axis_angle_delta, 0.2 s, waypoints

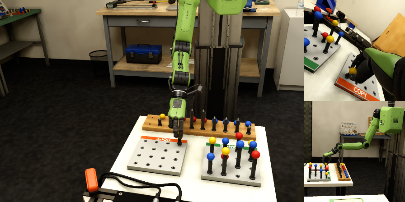R 595 -254 74, 15 -3 -99, 97 -20 15, 18, tips 15 30 124, 24 64 125, 5 62 125, -10 43 56. Camera 1575 -295 742, -88 -6 -47, -4 100 -5

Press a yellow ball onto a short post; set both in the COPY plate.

position: 0.0 0.0 -0.7; rotation: -0.08 -0.02 1.00 0.5; gripper: 0.3; thumb: 0.2 2.4 -0.9; index: -0.2 -1.2 -0.4; middle: 0.0 -1.1 -0.5; ring: 0.0 -0.1 0.0
